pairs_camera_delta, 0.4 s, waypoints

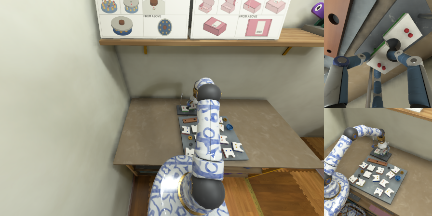R 281 -10 953, 8 58 81, -19 -79 58, 43, tips 0 -28 146, 28 16 146, -26 13 146. Base. Camera 776, 0 -66 -75

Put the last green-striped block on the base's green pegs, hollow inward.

position x=+3 y=+3 z=+5 rotation rx=+0.0 ry=+0.5 rz=-1.7 grip=-15 thumb thumb_x=+0 thumb_y=+1 thumb_z=+0 index index_x=-9 index_y=-2 index_z=-2 middle middle_x=+10 middle_y=-3 middle_z=-3 | base forward=+0 left=+0 turn_left=+0.0
